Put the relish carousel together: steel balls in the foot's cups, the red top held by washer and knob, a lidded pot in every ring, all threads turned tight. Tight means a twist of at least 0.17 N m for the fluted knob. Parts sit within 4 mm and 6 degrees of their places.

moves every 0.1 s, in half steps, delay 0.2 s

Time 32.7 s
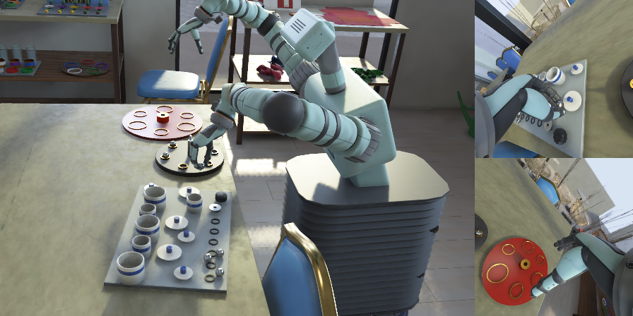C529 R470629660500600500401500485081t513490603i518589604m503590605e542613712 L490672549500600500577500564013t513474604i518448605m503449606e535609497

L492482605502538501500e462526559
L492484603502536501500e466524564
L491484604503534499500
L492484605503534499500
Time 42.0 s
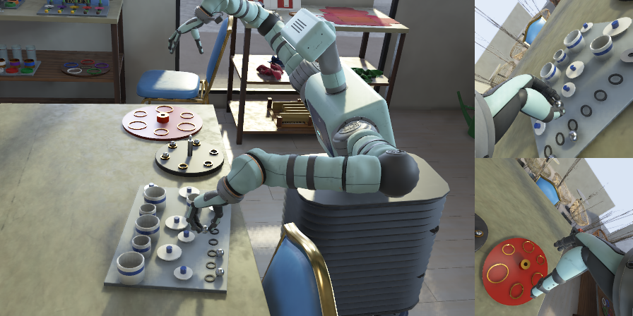C529 R470629660500600500401500485081t513490603i518589604m503590605e542613712 L496679487500600500599500486014t513473604i517446605m503447605e589624462

L482490608502504501500i500506498e420516512
L482490608501504498500
L480490607500504500500
L478490606502504501500
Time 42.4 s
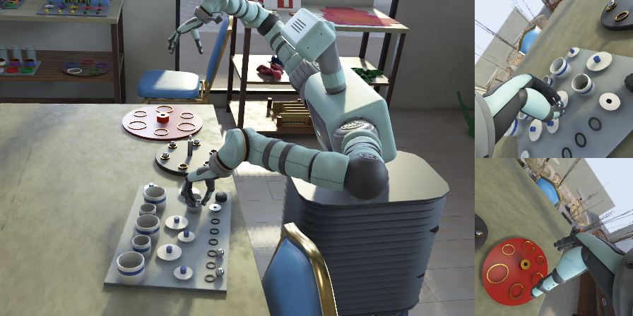C529 R470629660500600500401500485081t513490603i518589604m503590605e542613712 L491677511500600500599500484013t513473604i518447605m503448605e574628463

L480490607502504501500
L481490605502504501500
L483490606502506501500
L481490605e418500570
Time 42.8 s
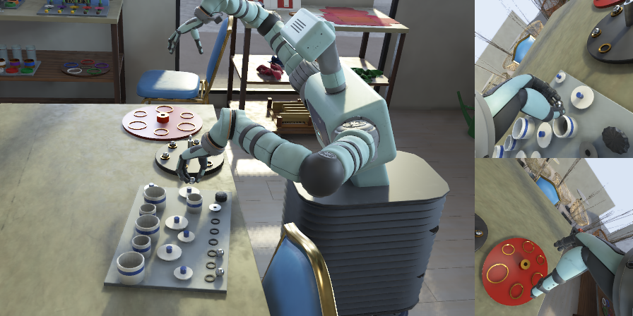C529 R470629660500600500401500485081t513490603i518589604m503590605e542613712 L485675535500600500598500481013t513473604i518447605m503448605e554631471

L481494605500504500500e423498577
L482498604e431502580
L483510595502502501500e443510575
L486524581
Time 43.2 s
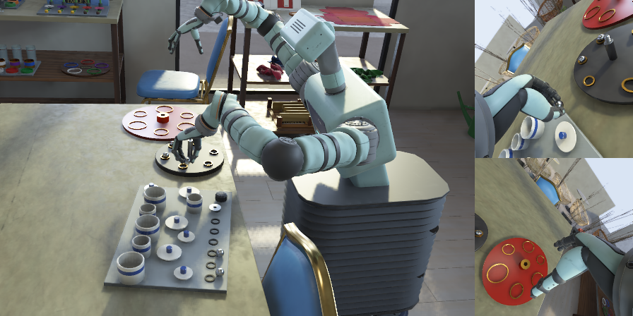C529 R470629660500600500401500485081t513490603i518589604m503590605e542614712 L480674559501600500597499477013t513473604i518447605m503448605e535631486

L493536547501502503500
L497538517
L502522501
L502504497t501490497m501504498
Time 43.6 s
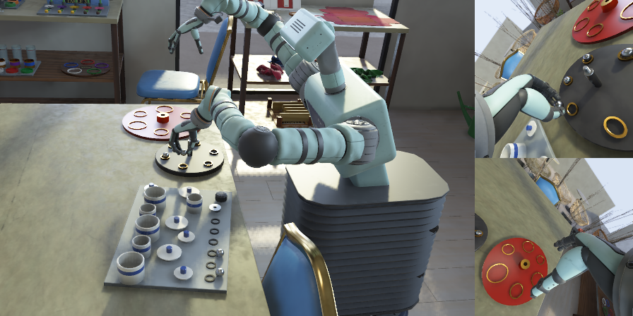C529 R470629660500600500401500485081t513490603i518589604m503590605e542614712 L476680576500600500597500476013t513473604i518447605m503448605e525633500

hold
R503496499
hold
hold
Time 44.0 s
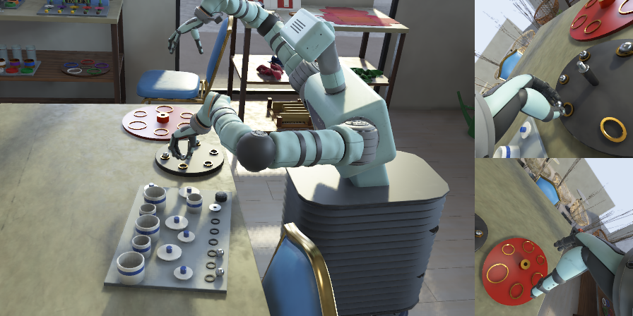C529 R470629660500600500401500485081t513490603i518589604m503590605e542614712 L476683577500600500597500476013t513473604i518447605m504448605e524635500

hold
L503498495
hold
hold
L503496499
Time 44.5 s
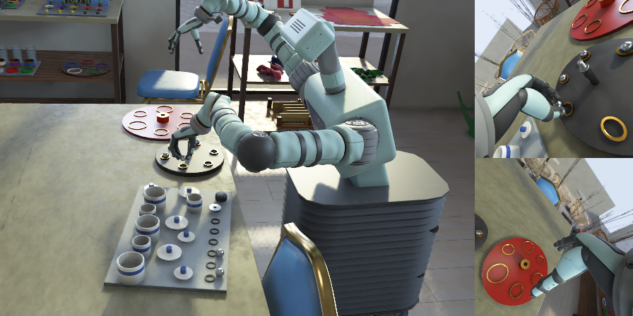C529 R470629660500600500401500485081t513490603i518589604m503590605e542614712 L476683576500600500597500476013t513473604i518447605m504448605e524636500

hold
L503502499
L503514499
L504522498
L504520498
L503514499t500495498i500503499m500502499
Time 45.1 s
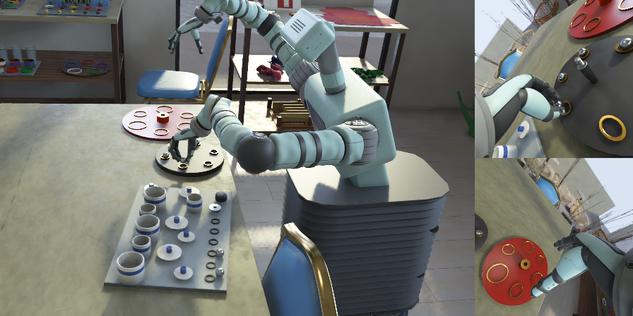C529 R470629660500600500401500485081t513490603i518589604m503590605e542614712 L476686576500600500597500476013t513473604i518447605m504448605e524637500

L503506499t500499500i500501500m500501500
L501500498t500501500i500499500m500499500
Lt500501500i500498500m500498500
Lt500502500i500497500m500497500
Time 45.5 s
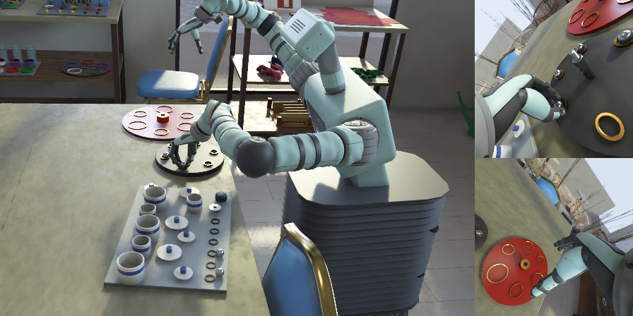C529 R470629660500600500401500485081t513490603i518589604m503590605e542614712 L476689576500600500597500476015t513475604i518447605m504448605e524639499

Lt500502500i500497500m500496500
Lt500507500i500494500m500491500
Lm500491500
Lm500495500
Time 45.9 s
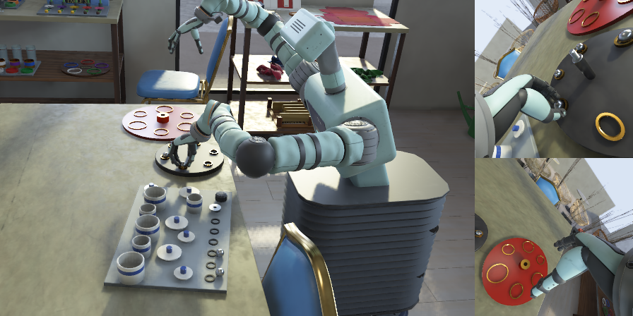C529 R470629660500600500401500485081t513490603i518589604m503590605e542614712 L476689576500600500597500476020t512477604i518444605m504444605e524639499

L504486498m500499500
L504464493
L510450476500496500500m500501500
L519448446500490500500
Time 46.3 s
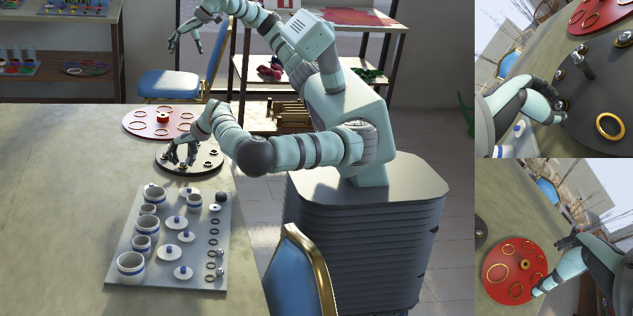C529 R470629660500600500401500485081t513490603i518589604m503590605e542614712 L476687576500600500597500476031t512482604i518439605m504438605e524639499

L524458421500484500500
L527474409501476498500
L527484404501470498500
L527490404498468499500
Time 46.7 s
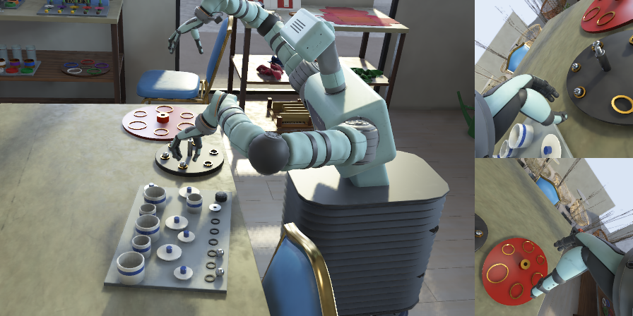C529 R470629660500600500401500485081t513490603i518589604m503590605e542614712 L480678563499600501599501485031t512482604i518439605m504438605e531632491

L527492409498466499500
L527494413498464499500
L526494418498464499500
L525494419498464499500
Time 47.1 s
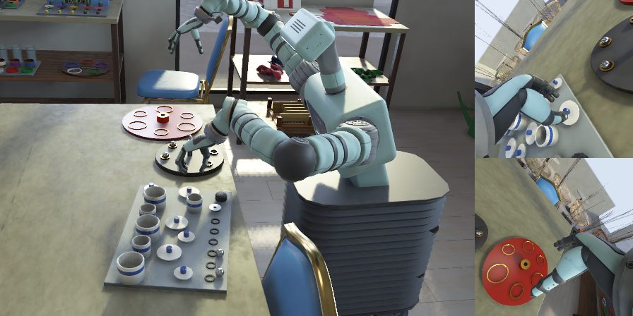C529 R470629660500600500401500485081t513490603i518589604m503590605e542614712 L486676543499600501599501510031t512482604i518439605m504438605e543628479

L523494420498464499500
L523494420500466500500
L524494421500466500500
L525494419498466499500
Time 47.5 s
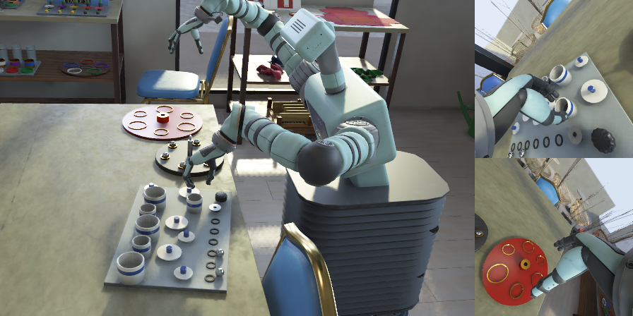C529 R470629660500600500401500485081t513490603i518589604m503590605e542614712 L491675525499600500593500536031t512482604i518439605m504438605e555626471

L525492417498464499500
L527494413498464499500
L527494409498466499500
L528492407500468500500
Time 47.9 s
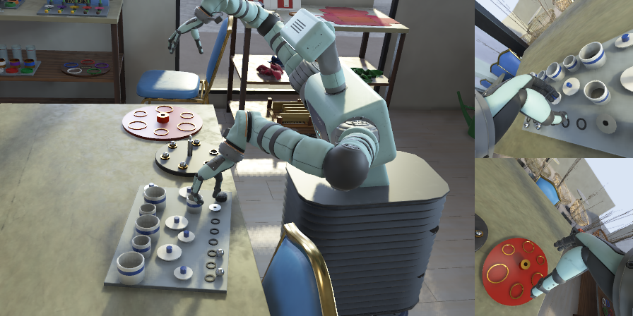C529 R470629660500600500401500485081t513490603i518589604m503590605e542614712 L497674506499600501580500560031t512482604i518439605m504438605e567624466

L528494407500474500500
L527500413498478499500
L522510432498486499500
L513520459500494500500
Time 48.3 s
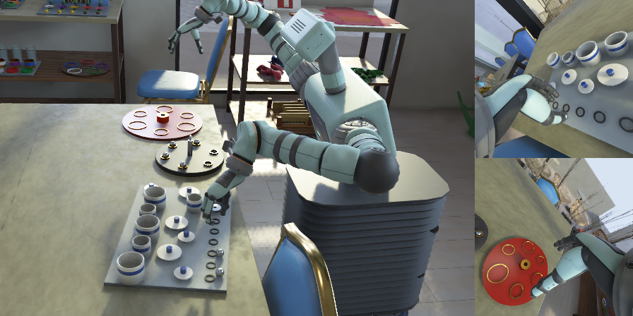C529 R470629660500600500401500485081t513490603i518589604m503590605e542614712 L503674486500600501564500576031t512482604i518439605m504438605e581624463

L507520481
hold
hold
L502496501
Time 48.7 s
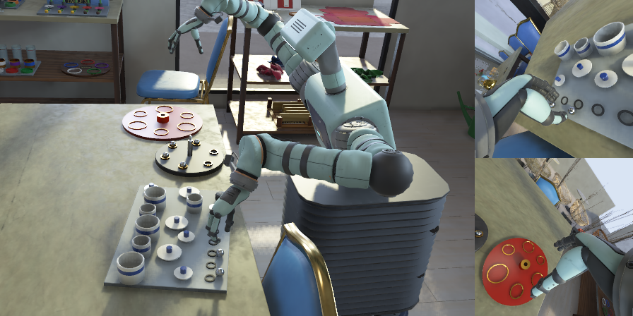C529 R470629660500600500401500485081t513490603i518589604m503590605e542614712 L506678478500600501561499579031t512483604i518439605m504438605e588624462

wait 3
L501498503
hold
hold
L502514501
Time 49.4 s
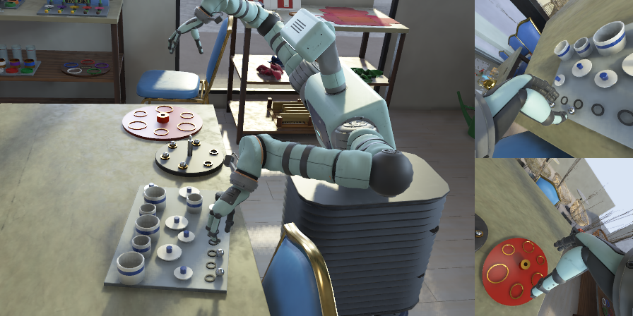C529 R470629660500600500401500485081t513490603i518589604m503590605e542614712 L506678478500600501561500579031t512483604i518439605m504438605e588624462

L501532498
L501540498498500499500
L502542501t500498500i499502500m500502500
L502534501t500496500i499504500m500504500
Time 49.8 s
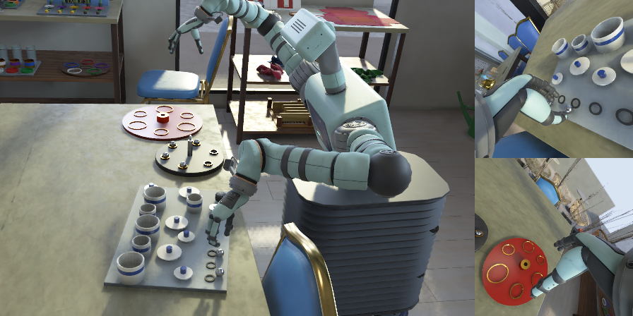C529 R470629660500600500401500485081t513490603i518589604m503590605e542614712 L506682478500600501561500579031t512482604i518439605m504438605e587625462

L503522499
L503510499t500496499i500501500m500501500
L502500501t500499500i500501500m500501500
Lt500498500
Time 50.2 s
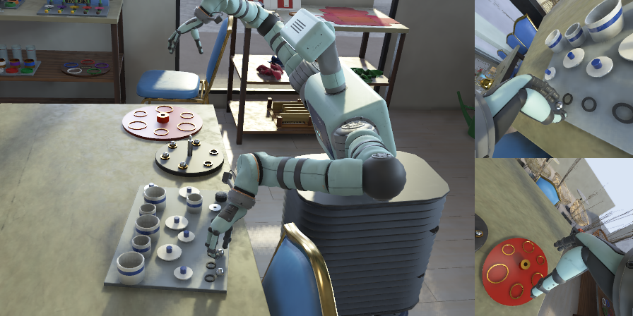C529 R470629660500600500401500485081t513490603i518589604m503590605e542614712 L506690478500600500561500579025t513479604i517442605m504442605e585626462

Lt501495499i500504499m500501500
Lt500497500i500503500m500504500
Lt500497501i500503501
Li500502501m500504501
Lt500497500i500504500m500504500
